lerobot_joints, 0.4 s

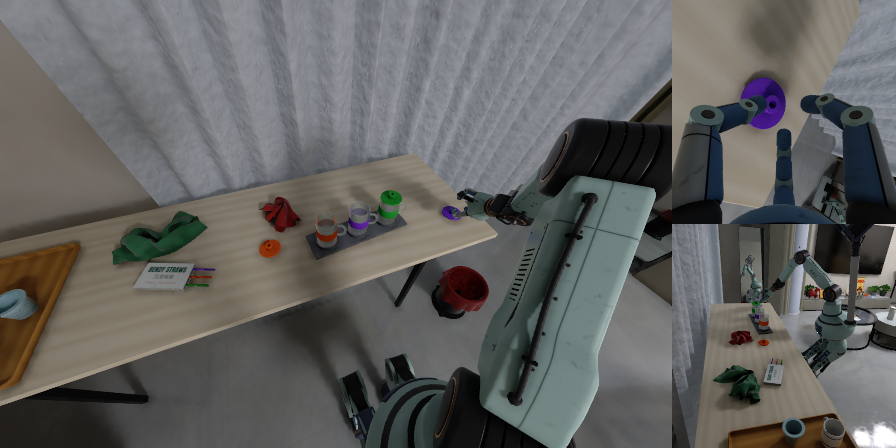R joints 51 40 99 100 35 -67, 470 -444 851, 71 -13 -69, 19 -91 37, 41, tips 0 -29 146, 25 14 147, -24 14 147. Torso joints 207. Base. Head -18 50. Camera 49 187 1451, 61 -20 -77, -31 -95 0
{"j1.pos": 51.5, "j2.pos": 39.5, "j3.pos": 98.9, "j4.pos": 99.8, "j5.pos": 34.9, "j6.pos": -66.7, "grip.pos": 29, "thumb_x.pos": 0.0, "thumb_y.pos": -28.7, "thumb_z.pos": 146.4, "index_x.pos": 24.6, "index_y.pos": 14.2, "index_z.pos": 146.5, "middle_x.pos": -24.5, "middle_y.pos": 14.2, "middle_z.pos": 146.9, "t1.pos": 207.0, "forward.pos": 0.0, "left.pos": 0.0, "turn_left.pos": 0.0, "pan.pos": -18.0, "tilt.pos": 50.0}

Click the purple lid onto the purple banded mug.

{"j1.pos": 49.3, "j2.pos": 45.0, "j3.pos": 94.3, "j4.pos": 103.3, "j5.pos": 33.6, "j6.pos": -68.8, "grip.pos": 29, "thumb_x.pos": 0.0, "thumb_y.pos": -29.1, "thumb_z.pos": 146.7, "index_x.pos": 25.1, "index_y.pos": 14.4, "index_z.pos": 146.6, "middle_x.pos": -24.4, "middle_y.pos": 14.0, "middle_z.pos": 146.9, "t1.pos": 207.1, "forward.pos": 0.1, "left.pos": 0.0, "turn_left.pos": 0.0, "pan.pos": -17.9, "tilt.pos": 50.0}
